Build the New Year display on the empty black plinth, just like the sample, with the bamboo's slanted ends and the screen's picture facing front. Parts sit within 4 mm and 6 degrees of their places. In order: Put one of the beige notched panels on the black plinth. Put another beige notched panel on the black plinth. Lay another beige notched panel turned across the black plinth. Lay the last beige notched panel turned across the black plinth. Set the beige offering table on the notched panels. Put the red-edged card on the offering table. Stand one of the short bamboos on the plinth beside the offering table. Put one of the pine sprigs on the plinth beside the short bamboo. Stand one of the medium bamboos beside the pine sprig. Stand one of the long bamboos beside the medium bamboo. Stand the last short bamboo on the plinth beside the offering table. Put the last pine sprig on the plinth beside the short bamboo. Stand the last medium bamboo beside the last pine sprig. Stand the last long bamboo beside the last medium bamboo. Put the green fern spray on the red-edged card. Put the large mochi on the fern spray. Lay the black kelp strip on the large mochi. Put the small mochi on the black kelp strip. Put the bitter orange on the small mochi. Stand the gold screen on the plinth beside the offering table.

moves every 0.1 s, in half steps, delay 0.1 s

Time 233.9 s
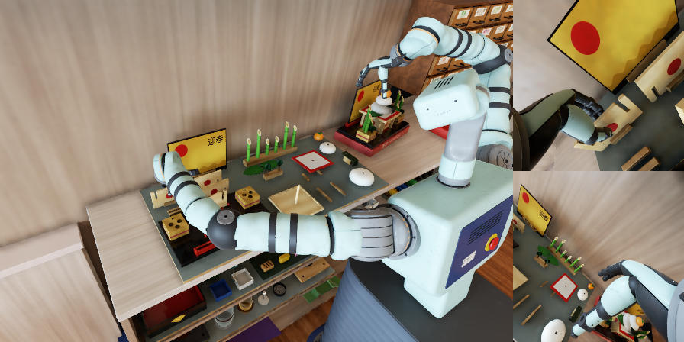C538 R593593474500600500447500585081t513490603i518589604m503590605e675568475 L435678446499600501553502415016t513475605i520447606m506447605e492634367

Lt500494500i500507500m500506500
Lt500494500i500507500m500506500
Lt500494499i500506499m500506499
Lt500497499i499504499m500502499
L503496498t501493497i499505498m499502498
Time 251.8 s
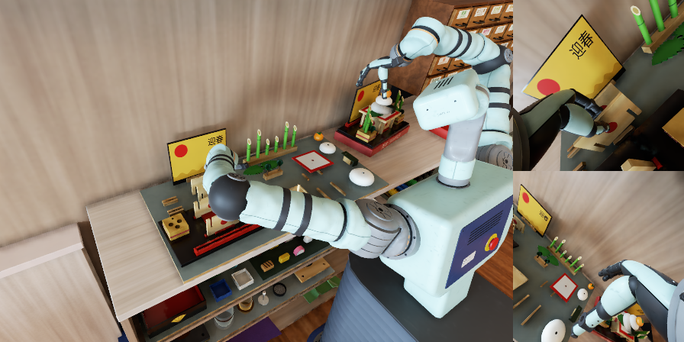C538 R593593474500600500447500585081t513490603i518589604m503590605e675568475 L472675453499600503553503415002t513467605i520452605m506453606e494605362

L502492499
hold
hold
L503476498
L503452498498496501500
L508430494498474501500e509468503
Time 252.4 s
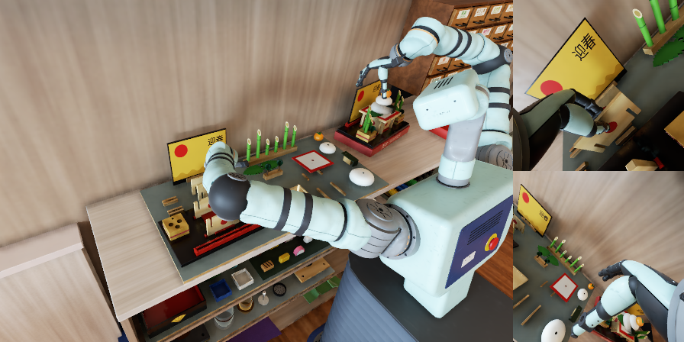C538 R593593474500600500447500585081t513490603i518589604m503590605e675568475 L472672452499600503553503415002t513467605i520452605m506453606e495604361

L514416488501450502500
L518422480501434502500
L522436475498428501500
L527448469498426501500
L529458465498424501500
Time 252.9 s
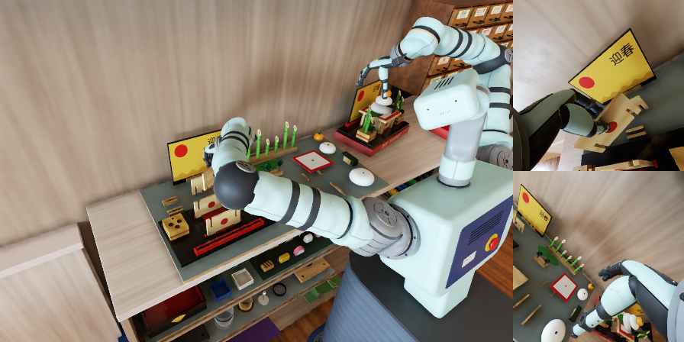C538 R593593474500600500447500585081t513490603i518589604m503590605e675568475 L475653448497600502586503449002t513467605i520452606m506453606e498595361

L530466460498422501500
L535474456497424502500
L538484452497428502500
L538496452497432502500
L532520461497442499500
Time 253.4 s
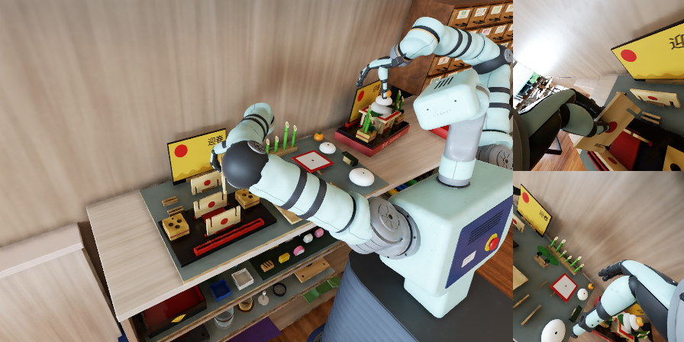C538 R593593474500600500447500585081t513490603i518589604m503590605e675568475 L483646437496600500599504517002t513467605i520452606m506453606e501588367

L521540474497454499500
L510542486497472499500
L504532495498488501500
L503518498
hold
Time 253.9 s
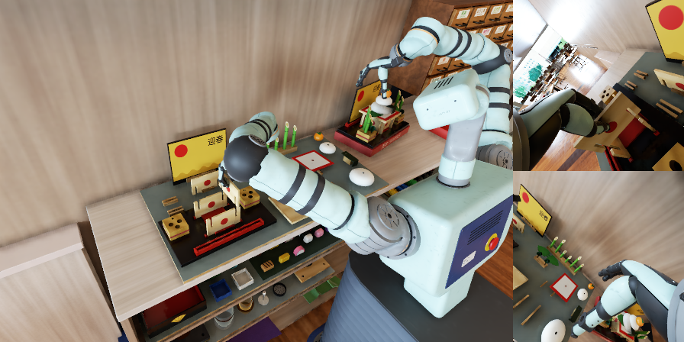C538 R593593474500600500447500585081t513490603i518589604m503590605e675568475 L488655431496600497586505550002t513467605i520452606m506453606e501589373

hold
hold
L502498499
Lt499491497
hold
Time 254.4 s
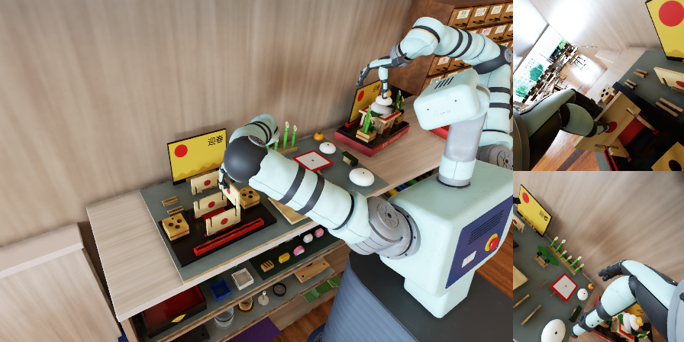C538 R593593474500600500447500585081t513490603i518589604m503590605e675568475 L488656430496600497586505550002t513467605i520452606m506453606e501590373

hold
hold
hold
hold
L502500499500502500500
L502502499
